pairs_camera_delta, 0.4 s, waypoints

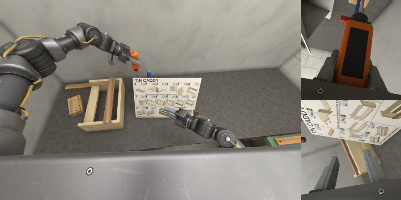R 95 66 629, -74 -32 60, 26 68 69, 44. L -82 -247 685, 75 21 63, -21 -83 52, 42. Base. Camera 764, 0 -53 -85

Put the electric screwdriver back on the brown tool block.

R: position x=-1 y=+0 z=+0 rotation rx=+0.0 ry=+0.0 rz=+0.0 | L: position x=+5 y=+18 z=+59 rotation rx=+0.5 ry=-1.8 rz=-3.0 grip=-10 | base forward=+0 left=+0 turn_left=+0.0
